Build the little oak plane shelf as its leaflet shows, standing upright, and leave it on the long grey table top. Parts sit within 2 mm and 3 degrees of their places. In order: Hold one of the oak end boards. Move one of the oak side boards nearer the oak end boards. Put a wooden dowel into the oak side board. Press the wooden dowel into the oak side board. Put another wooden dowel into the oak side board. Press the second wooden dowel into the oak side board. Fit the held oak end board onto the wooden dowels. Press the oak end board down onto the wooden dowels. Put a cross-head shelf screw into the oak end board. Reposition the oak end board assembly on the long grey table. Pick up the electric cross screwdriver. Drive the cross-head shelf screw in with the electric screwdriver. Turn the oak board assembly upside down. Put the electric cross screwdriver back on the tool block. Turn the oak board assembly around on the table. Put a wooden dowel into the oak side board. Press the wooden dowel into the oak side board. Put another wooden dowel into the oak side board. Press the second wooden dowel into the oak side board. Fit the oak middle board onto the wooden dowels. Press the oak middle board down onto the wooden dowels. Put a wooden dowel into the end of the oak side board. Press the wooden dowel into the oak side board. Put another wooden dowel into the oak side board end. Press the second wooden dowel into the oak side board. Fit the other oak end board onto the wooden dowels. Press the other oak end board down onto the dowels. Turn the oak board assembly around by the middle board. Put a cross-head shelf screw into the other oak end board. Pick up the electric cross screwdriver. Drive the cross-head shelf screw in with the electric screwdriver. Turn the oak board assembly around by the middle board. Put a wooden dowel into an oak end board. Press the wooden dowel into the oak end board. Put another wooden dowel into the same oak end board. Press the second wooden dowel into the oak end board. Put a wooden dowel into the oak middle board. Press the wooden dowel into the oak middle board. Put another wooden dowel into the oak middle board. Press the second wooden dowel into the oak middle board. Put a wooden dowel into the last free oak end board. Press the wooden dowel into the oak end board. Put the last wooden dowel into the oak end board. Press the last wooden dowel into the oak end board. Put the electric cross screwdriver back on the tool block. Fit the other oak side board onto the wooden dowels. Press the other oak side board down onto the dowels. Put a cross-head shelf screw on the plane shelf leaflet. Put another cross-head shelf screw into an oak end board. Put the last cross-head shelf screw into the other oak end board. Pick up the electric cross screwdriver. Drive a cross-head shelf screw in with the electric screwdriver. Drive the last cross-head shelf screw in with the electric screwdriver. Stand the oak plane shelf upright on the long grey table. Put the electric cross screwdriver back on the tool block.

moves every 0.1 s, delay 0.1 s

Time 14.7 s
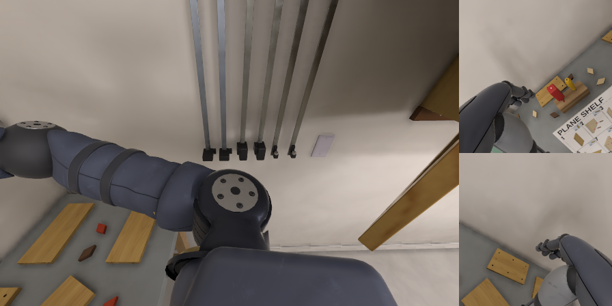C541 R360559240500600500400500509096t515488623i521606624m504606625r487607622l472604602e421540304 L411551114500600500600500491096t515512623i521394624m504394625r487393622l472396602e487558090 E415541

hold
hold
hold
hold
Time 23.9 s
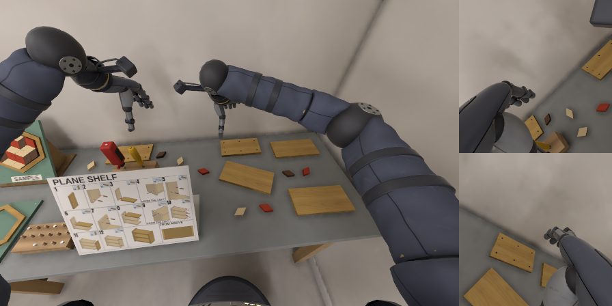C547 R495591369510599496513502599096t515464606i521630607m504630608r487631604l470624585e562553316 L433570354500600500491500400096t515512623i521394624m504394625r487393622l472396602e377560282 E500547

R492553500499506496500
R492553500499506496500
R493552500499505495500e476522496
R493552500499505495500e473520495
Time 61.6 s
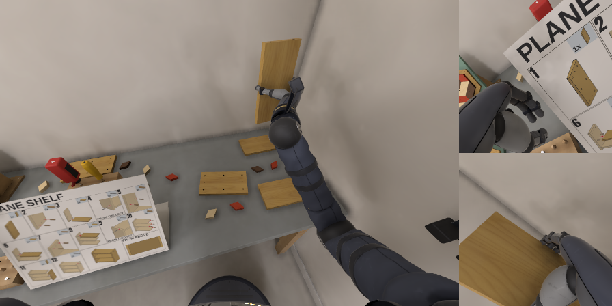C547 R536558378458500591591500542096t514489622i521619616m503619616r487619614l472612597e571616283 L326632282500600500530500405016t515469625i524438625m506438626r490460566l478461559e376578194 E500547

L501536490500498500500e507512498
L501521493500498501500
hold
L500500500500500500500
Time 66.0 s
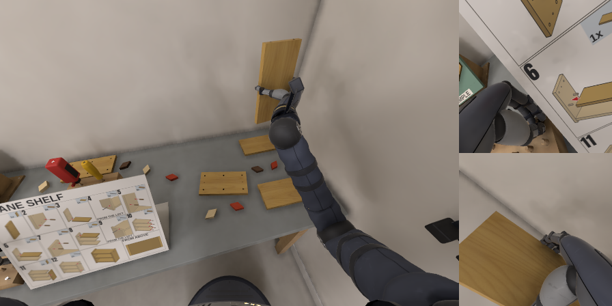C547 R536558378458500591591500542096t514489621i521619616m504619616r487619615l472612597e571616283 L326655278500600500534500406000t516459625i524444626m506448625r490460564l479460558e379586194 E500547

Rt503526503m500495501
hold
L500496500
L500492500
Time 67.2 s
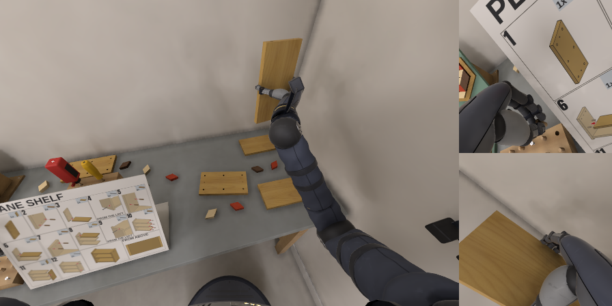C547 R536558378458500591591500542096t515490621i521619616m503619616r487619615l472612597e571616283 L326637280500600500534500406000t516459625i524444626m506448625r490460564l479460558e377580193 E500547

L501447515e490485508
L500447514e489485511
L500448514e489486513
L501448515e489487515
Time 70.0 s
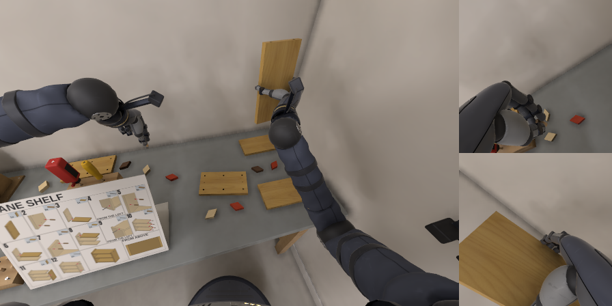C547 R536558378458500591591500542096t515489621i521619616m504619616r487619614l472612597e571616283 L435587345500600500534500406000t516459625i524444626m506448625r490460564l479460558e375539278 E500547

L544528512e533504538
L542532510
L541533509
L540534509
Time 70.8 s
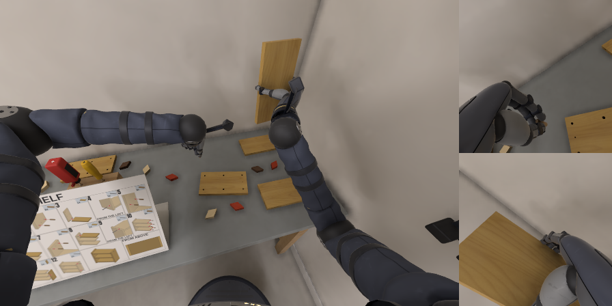C547 R535558378458500591591500542096t514490621i521619616m503620616r487619614l472612597e571616283 L473615355500600500534500406000t516459625i524444626m506448625r490460564l479460558e406549307 E500547

L540535508e540522514
L540534508
L540534509
L540535509
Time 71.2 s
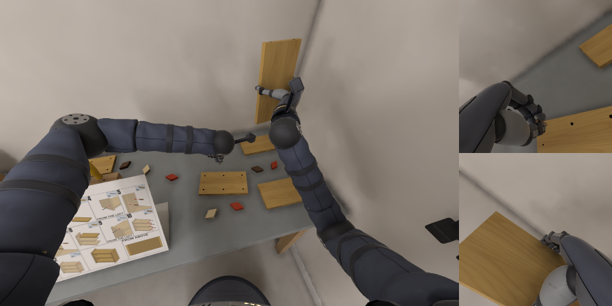C547 R535558378458500591591500542096t514490621i521619616m503620616r487619614l472612597e571616283 L491630359500600500534500406000t516459625i524444626m506448625r490460564l479460558e425558314 E500547

L540535509e546524501
L539534508e548523498
L532532507e539524494
L523529505e529528491
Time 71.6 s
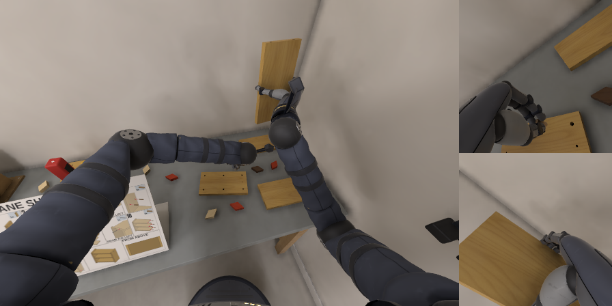C547 R535558378458500591591500542096t514490621i521619616m503620616r487619614l472612597e571616283 L509646363500600500534500406000t516459625i524444626m506448625r490460564l479460558e446569315 E500547

L511519503e514522492
hold
L499500500
hold
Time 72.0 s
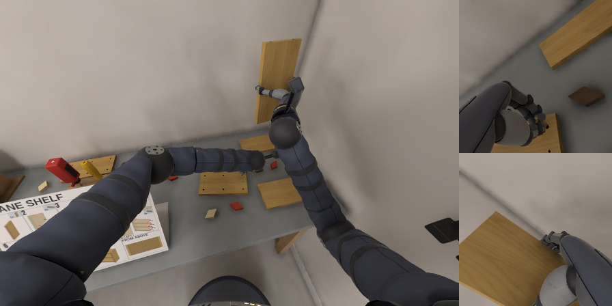C547 R535558378458500591591500542096t514490621i521619616m503620616r487619614l472612597e571616283 L515654364500600500534500406000t516459625i524444626m506448625r490460564l479460558e453578312 E500547

hold
L499502499
L497504499e497507498
L497504499
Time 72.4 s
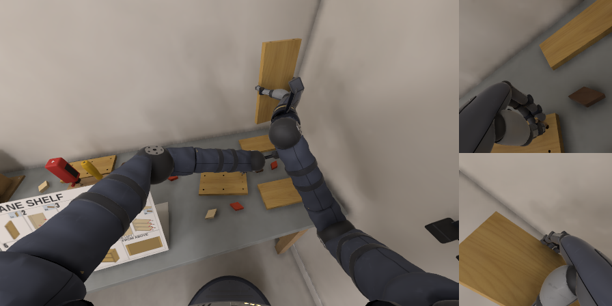C547 R535558378458500591591500542096t514490621i521619616m503620616r487619614l472612597e571616283 L515655364500600500534500406000t516459625i524444626m506448625r490460564l479460558e453578312 E500547

hold
Rt503525503r500495502
hold
hold
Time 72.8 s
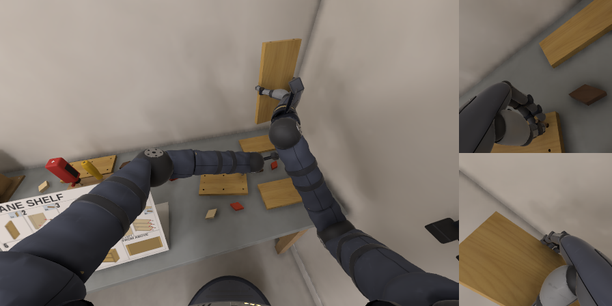C547 R536558378458500591591500542096t514490621i521619616m503620616r487619614l472612597e571616283 L515656364500600500534500406000t516459625i524444626m506448625r490460564l479460558e453580311 E500547

L500500500
L500502500e500506498
L500503499e499510497
L500503499e499509497
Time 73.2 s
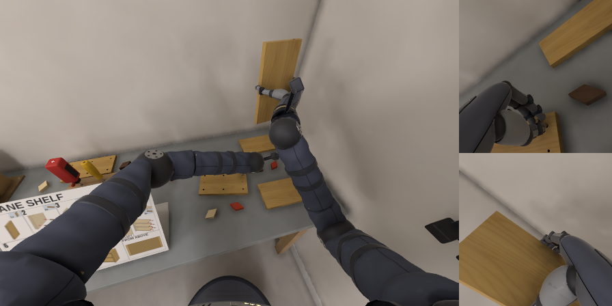C547 R536558378458500591591500542096t515490621i521619616m503620616r486619614l472612597e571616283 L515656364500600500534500406000t516459625i524444626m506448625r490460564l479460558e453581311 E500547

Rt501525504 L501501500e500507497
L501501500e499507496
L501502500e500508496
L500503500e500506497
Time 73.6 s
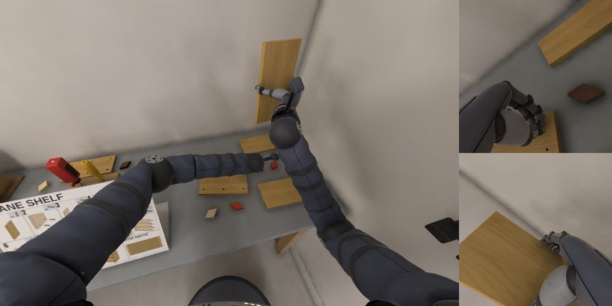C547 R535558378458500591591500542096t515490621i521619616m503619616r486619614l472612597e571616283 L515657364500600500534500406000t515460625i524445626m506448625r490460564l479460558e453584310 E500547

Le500504498
hold
hold
Lt500498499i500501499l500500499
Lt500502499i500498499m500496500l500501500
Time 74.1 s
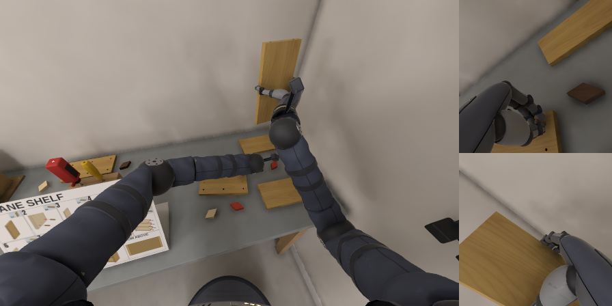C547 R535558378458500591591500542096t514489621i521619616m503619616r486619614l472612597e571616283 L515658364500600500534500406000t515460625i524445626m506449625r490460564l479460558e453586309 E500547

Lt500507500i500495500m500492501r500500502l500501501
Lt500508500i500494500m500490500l500500502
Lt500507500i500495500m500492500
Ll500500501
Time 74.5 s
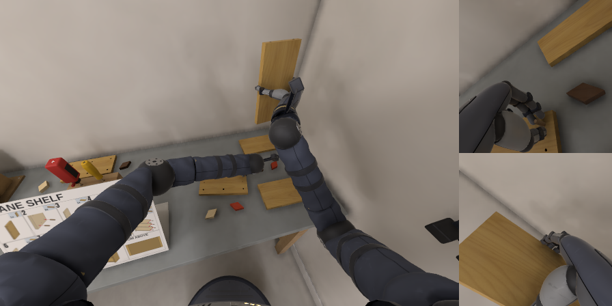C547 R536558378458500591591500542096t514489621i521619616m503619616r486619614l472612597e571616283 L515658364500600500534500406011t515466624i524440625m506440625r490460566l479461559e452586308 E500547

Lm500499500
hold
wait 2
L500491500e497501500
L499483502e495501500
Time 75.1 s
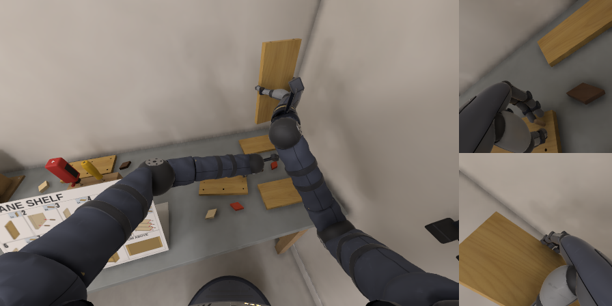C547 R535558378458500591591500542096t514489621i521619616m503619616r486619614l472612597e571616283 L515658364500600500534500406016t515469624i524438625m506438625r490460566l479461560e453586309 E500547

L496487508e497500501
L495497512
L497504509
L499507504
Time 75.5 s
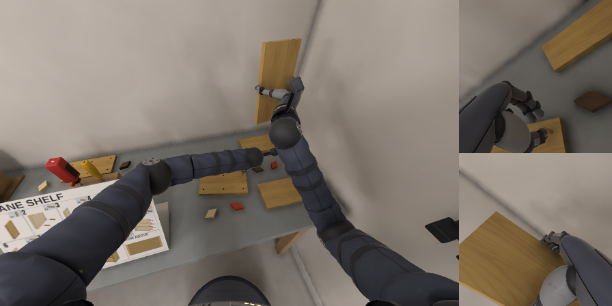C547 R536558378458500591591500542096t514489621i521619616m503619616r486619614l472612597e571616283 L514653368500600500534500406016t515469624i524438625m506438625r490460566l479461560e451586309 E500547

L500509501
L499511500
L499514500t501499500
L499515501
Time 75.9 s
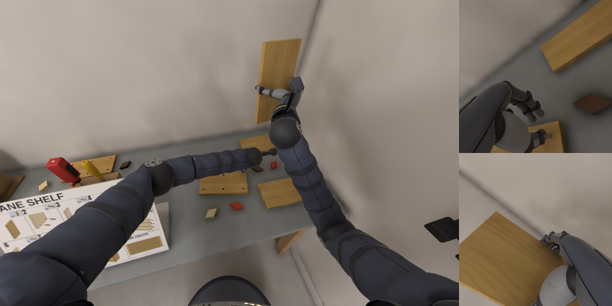C547 R535558378458500591591500542096t514489621i521619616m503619616r486619614l472612597e571616284 L514655369500600500533500406016t514469624i524438625m506438625r490460566l479461560e453587309 E500547

L498514501t502499501
hold
Lt504499501
Lt504500501
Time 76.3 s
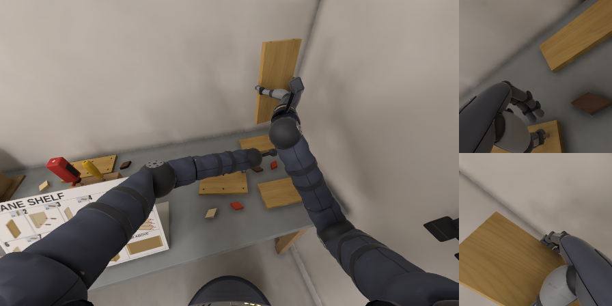C547 R536558378458500591591500542096t514489621i521619616m503619616r486619614l472612597e571616284 L514656370500600500533500406015t513468624i524438625m506438625r490460566l479461560e453588309 E500547

Lt505500501
hold
L497510501t505500501
L496497499t505500501
L492481497t505500501
Rt502525503r502495502 L480468494t501500500e470484509
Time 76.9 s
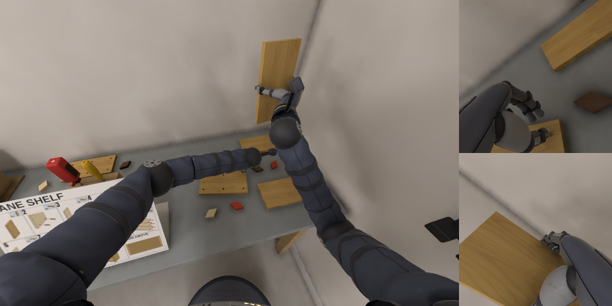C547 R535558378458500591591500542096t514489621i521619616m503619616r486619614l472612597e571616283 L513654368500600500534500406015t517468625i524438625m506438625r490460566l479461560e452587308 E500547

L467463489t498500499
L460462486t497500499
L460464487
L460465489
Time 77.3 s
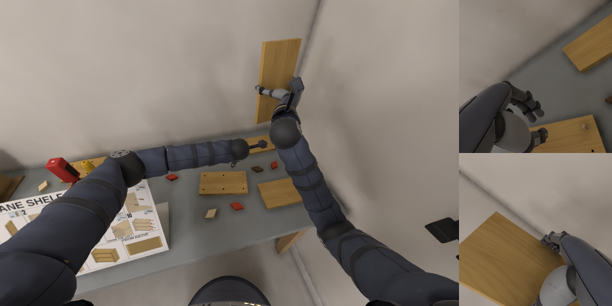C547 R536558378458500591591500542096t515490621i521619616m503620616r487619614l472612597e571616284 L499639364500600501534501406015t516468624i524438625m506438625r490460566l479461560e435581311 E500547

L460465489e455480495
L460464487e457478493
L460463486
L460464487
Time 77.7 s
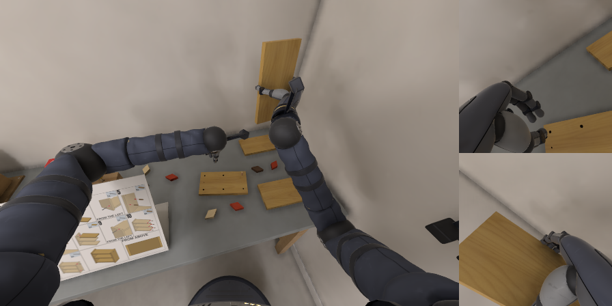C547 R535558378458500591591500542096t515490621i521619616m503620616r487619614l472612597e571616283 L481623359500600501534501406015t515468624i524438625m506438625r490460566l479461560e415573309 E500547

L460464488
L460464488
L460464488e464479480
L460464488e466478478
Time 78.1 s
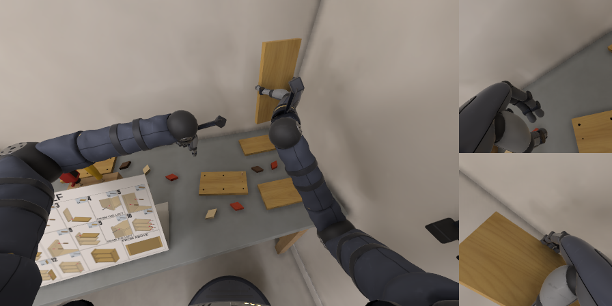C547 R536558378458500591591500542096t515490621i521619616m503620616r487619614l472612597e571616283 L464607354500600501534501406015t515468624i524438625m506438625r490460566l479461560e399566302 E500547

L460464487
L459467486
L458470485
Rm501494502r500494502 L456476482
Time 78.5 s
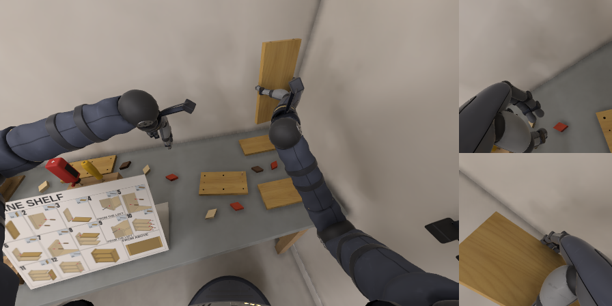C547 R536558378458500591591500542096t515490621i521619616m503620616r487619614l472612597e571616283 L446592348500600501534501406015t515468624i524438625m506438625r490460566l479461560e384557291 E500547

L453482480
L452489477
L452494475
Rr501496502 L453498475
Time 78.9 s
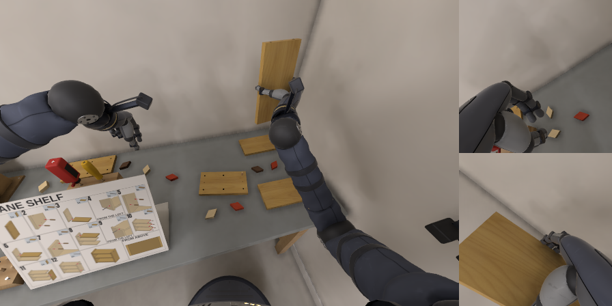C547 R536558378458500591591500542096t515490621i521619616m504619616r487619614l472612597e571616283 L425586339500600501534501406015t515468624i524438625m506438625r490460566l479461560e370554272 E500547

L453499475
L453500474
L452500474
Rr500494502 L452500474
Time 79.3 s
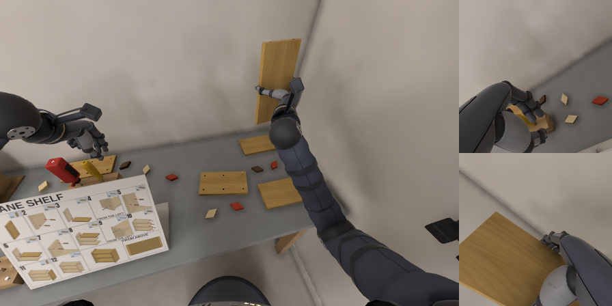C547 R536558378458500591591500542096t515490621i521619616m504620616r487619614l472612597e571616283 L404585328500600500534500406015t515468624i524438625m506438625r490460566l479461560e362552246 E500547

L452500474e501494445
L452499475e505497450
L452499475e508498454
L452500474e510497457
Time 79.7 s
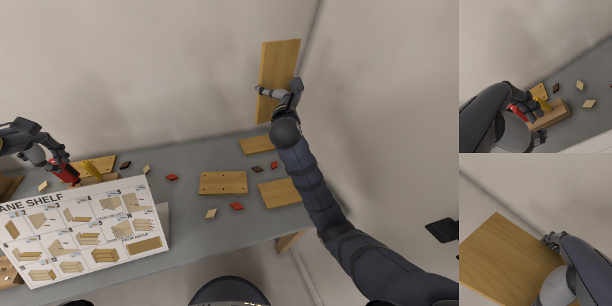C547 R536558378458500591591500542096t515490621i521619616m504619616r487619614l472612597e571616283 L383585317500600500534500406015t515468624i524438625m506438625r490460566l479461560e362549221 E500547

L452500474e511498463
L453500475e511499468
L453500475e510500474
L452499475e509502478
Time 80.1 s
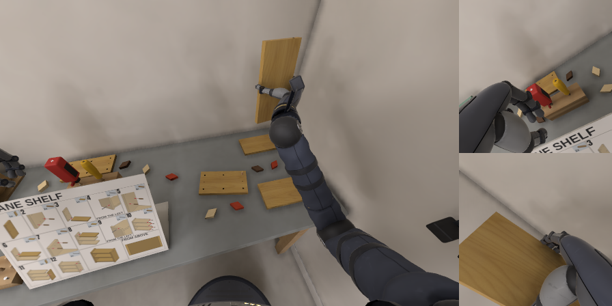C547 R535557378458500591591500542096t515490621i521619616m504619616r487619614l472612597e571616284 L362584306500600500534500406015t515468624i524438625m506438625r490460566l479461560e366548204 E500547

L452500474e508503482
L453503473e507505485
L454507474
L460517474
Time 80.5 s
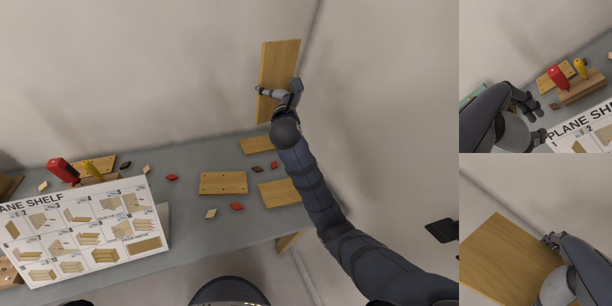C547 R536558378458500591591500542096t515490621i521619616m504619616r487619614l472612597e571616283 L340586294500600500534500406015t515468624i524438625m506438625r490460566l479461560e370550196 E500547

L468529474
L479540477
L490547481e507510490
L497550484e506512491
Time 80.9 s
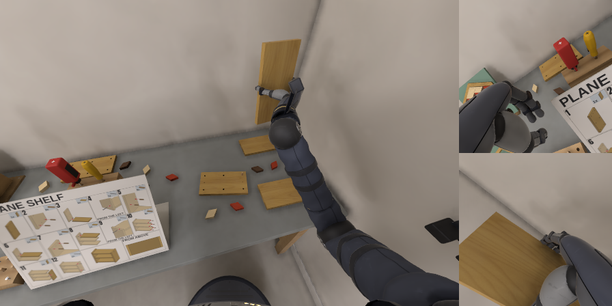C547 R536558378458500591591500542096t515490621i521619616m504619616r487619614l472612597e571616283 L328601284500600500534500406015t515468624i524438625m506438625r490460566l479461560e373552191 E500547

L499551485e505511493
L500552485e504511495
L501552485e504514496
L500551484
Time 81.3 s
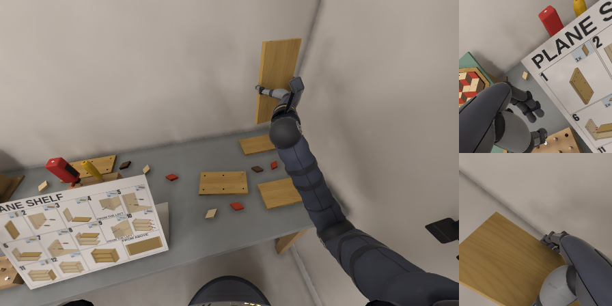C547 R536558378458500591591500542096t515490621i521619616m504619616r487619614l472612597e571616283 L328624277500600500534500406015t515468624i524438625m506438625r490460566l479461560e375557188 E500547

L500550485
L500544488
L500535490
L500520494
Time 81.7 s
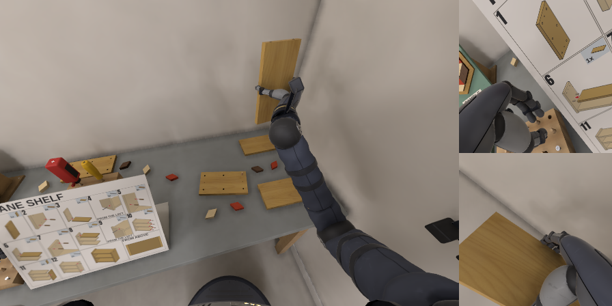C547 R536558378458500591591500542096t515490621i521619616m504619616r487619614l472612597e571616283 L328644271500600500534500406015t515468624i524438625m506438625r490460566l479461560e376564188 E500547

hold
hold
hold
Rt501524503m500495501r502495502
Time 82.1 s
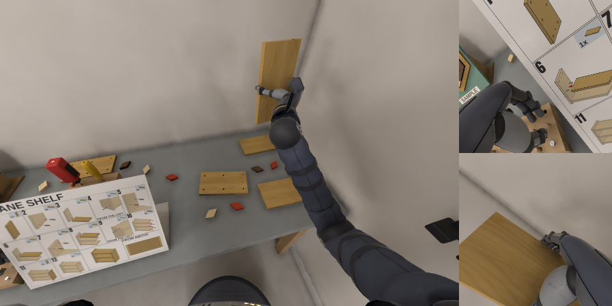C547 R536558378458500591591500542096t515490621i521619616m504619616r487619614l472612597e571616283 L328648270500600500534500406015t515468624i524438625m506438625r490460566l479461560e376566189 E500547

hold
L500504500
L500510500
L500514500
L499515500
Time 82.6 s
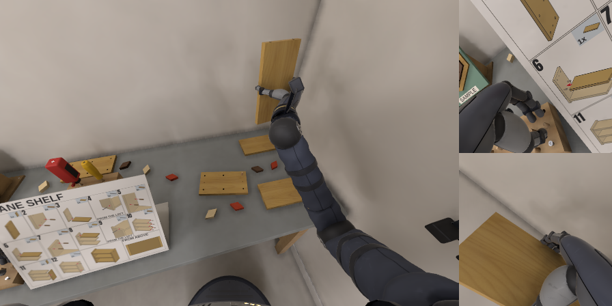C547 R536558378458500591591500542096t514490621i521619616m503620616r487619614l472612597e571616283 L328650270500600500534500406015t515468624i524438625m506438625r490460566l479461560e375567189 E500547

L499512500
hold
Rt502524504r500494503
hold
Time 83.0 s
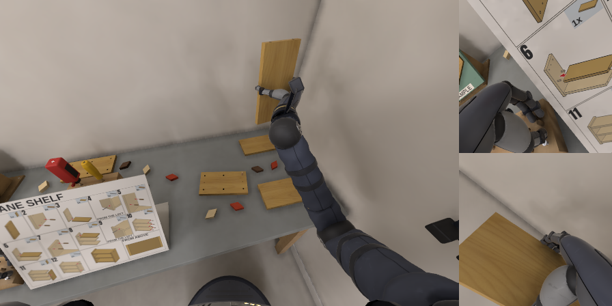C547 R536558378458500591591500542096t514490621i521619616m503620616r487619614l472612597e571616283 L328655271500600500534500406015t515468624i524438625m506438625r490460566l479461560e375570191 E500547

hold
hold
Lt500497500i500503500m500503500
Lt500496500i500504500m500504500
Lt500496500i500504500m500504500
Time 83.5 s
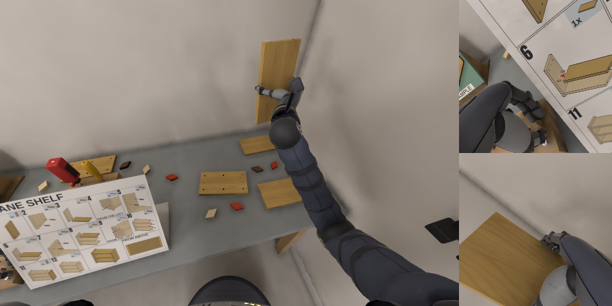C547 R536558378458500591591500542096t514489621i521619616m503619616r487619614l472612597e571616283 L328655271500600500534500406014t515468624i524438625m506439625r490460566l479461560e375569191 E500547

Lt500496500i500504500m500504500
Lt500496500i500504500m500504500
Lt499496500i500504500m500504500
Lt499496500i500504500m500504500
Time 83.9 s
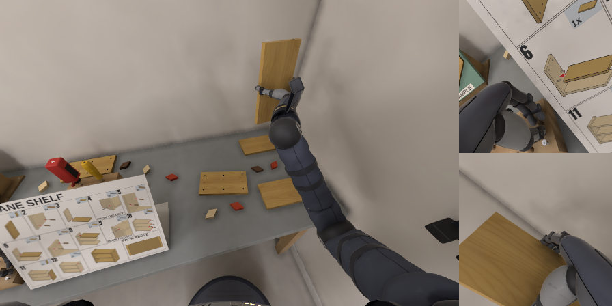C547 R536558378458500591591500542096t514489621i521619616m503619616r487619614l472612597e571616283 L328655271500600500534500406004t516463624i524444625m506444625r490460566l479461560e375569191 E500547

Lt500496500i500505500m500505500
Lt500499499i499500499m500500499l500500499
Lr500500499
Li499499499r500500498l500500498
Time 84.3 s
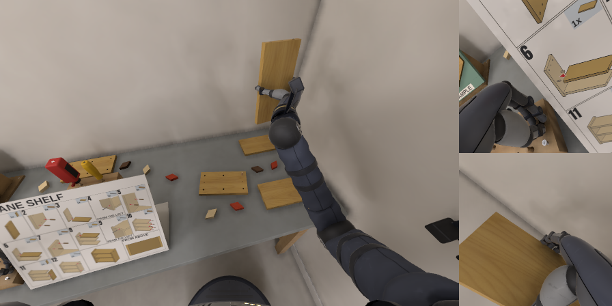C547 R535558378458500591591500542096t514489621i521619616m503619616r487619614l472612597e571616283 L327655271500600500534500406000t515461625i524447626m506447625r490460566l479461560e375569191 E500547

Lt500498500i500502500m500501500
hold
hold
hold
